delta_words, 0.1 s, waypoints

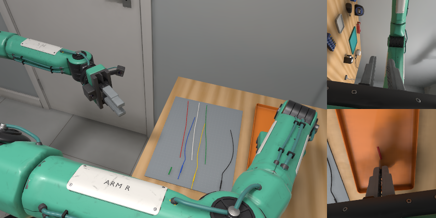R 312 675 415, 0 100 0, 97 0 -24, 3. L -105 492 471, 61 0 -79, 1 -100 0, 20. Camera 1506, 1 73 69, 100 -1 0

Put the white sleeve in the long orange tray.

R down 10 tipaway 0 open 2 L right 0 ccw 1
